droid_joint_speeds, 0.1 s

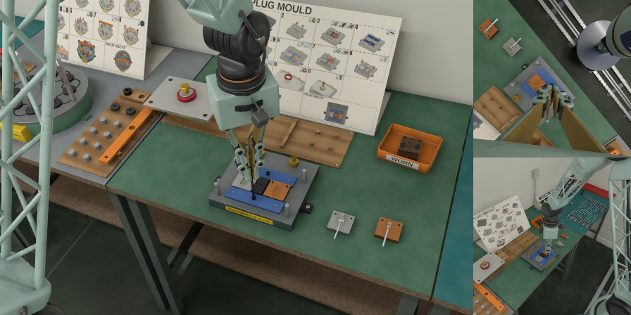R joints 12 22 131 0 28 -55, 557 -115 914, 0 0 -100, -67 74 1, 3. Torso joints 34. Base. Camera -55 -458 1672, 60 36 -72, 44 -90 -9

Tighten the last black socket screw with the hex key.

[-0.01, -0.01, 0.02, -0.01, -0.01, -1.54, 1.00, 0.000, 0.000, 0.000, 0.00]
